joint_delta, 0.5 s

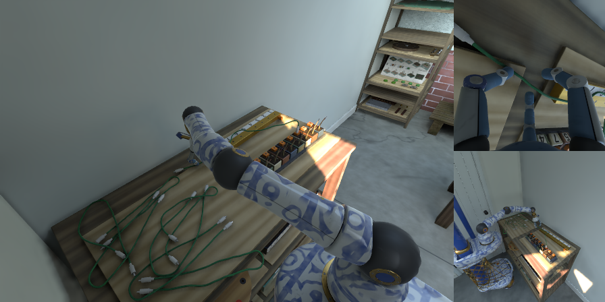R joints -20 75 -66 53 56 66 72, 721 -99 876, 17 -23 -96, -16 -97 20, 53, tips 0 -38 147, 28 16 147, -28 16 147. Torso joints 521. Base. Camera 95 378 1537, 56 -54 -63, -71 -70 -3

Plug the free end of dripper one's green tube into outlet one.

R500523496492482505499484t500492500i486491501m514491501 T498 B500500499
